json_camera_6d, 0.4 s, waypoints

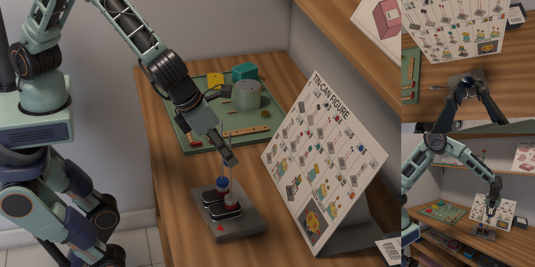R 63 50 1415, 47 65 60, 32 50 -80, 27. Base. Camera 1012, -4 -84 -54
{"arm": {"position": [0.063, 0.050, 1.415], "rotation": [0.820, -0.571, -0.028, 0.324, 0.505, -0.800], "gripper": 0.027}, "base": [0.000, 0.000, 0.000]}

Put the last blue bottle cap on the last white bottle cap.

{"arm": {"position": [0.066, 0.115, 1.458], "rotation": [0.827, -0.563, -0.020, 0.323, 0.502, -0.802], "gripper": 0.000}, "base": [0.000, 0.000, 0.000]}
